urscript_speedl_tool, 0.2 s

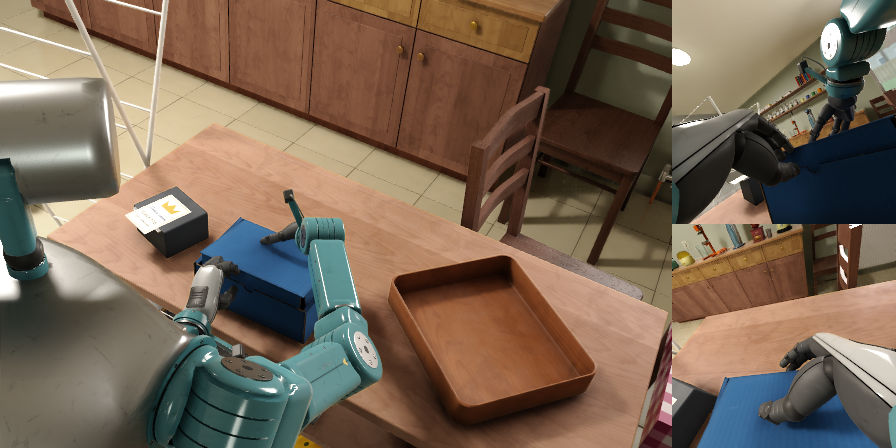R -35 918 1025, -71 61 34, 63 34 70, 59, tips 17 9 125, 21 84 125, 4 83 125. L -115 905 880, 33 58 74, 15 74 -65, 16, tips 15 -32 124, 22 -65 126, 4 -62 126. Base. Camera 1778, 6 65 76, 100 -9 0

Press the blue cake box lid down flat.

speedl(in_tool([-0.012, -0.004, 0.010, -0.25, -0.11, -0.34]), a=5) # right
rq_move(101) # right
set_thumb([-0.007, 0.004, -0.004]) # right
set_index([0.000, 0.000, 0.000]) # right
set_middle([0.000, 0.005, 0.000]) # right
speedl(in_tool([-0.041, 0.015, -0.071, 0.00, 0.00, 0.00]), a=5) # left
rq_move(199) # left
set_thumb([0.000, 0.025, 0.000]) # left
set_index([-0.006, -0.008, -0.006]) # left
set_middle([0.000, -0.023, 0.002]) # left
set_base([0.000, 0.000, 0.00])
